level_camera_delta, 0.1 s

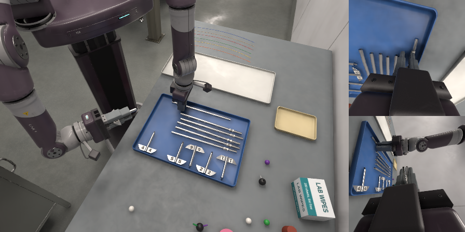R -152 546 379, 87 0 48, -6 -99 12, 9. L 28 691 517, -1 100 1, 37 0 93, 13. Base. Camera 717, 0 83 56, 100 0 0

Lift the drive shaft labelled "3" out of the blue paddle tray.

R500500500500500500491 L500501499500500500500 B500500500
